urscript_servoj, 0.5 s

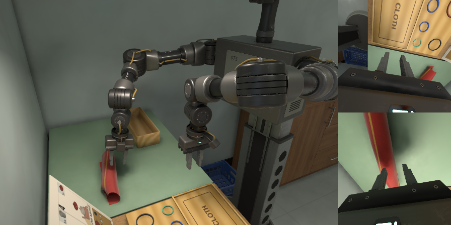R joints 88 20 -111 78 -66 -6 72, 614 -205 94, 15 -3 -99, -96 24 -15, 43. L joints 102 9 -110 115 -68 3 96, 426 68 183, 0 0 -100, 99 -16 0, 30. Torso joints 778. Camera 875 578 723, -50 -75 -44, -83 55 1
servoj([1.5356, 0.3543, -1.9294, 1.3536, -1.1502, -0.1005, 1.2524]) # right
rq_move(155) # right
servoj([1.7824, 0.1496, -1.9256, 2.0063, -1.1917, 0.0542, 1.6694]) # left
rq_move(185) # left
set_torso([0.778])

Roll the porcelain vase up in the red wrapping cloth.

servoj([1.4541, 0.3758, -1.9340, 1.4689, -1.1133, -0.2429, 1.3313]) # right
servoj([1.7824, 0.1506, -1.9257, 2.0089, -1.1919, 0.0525, 1.6712]) # left
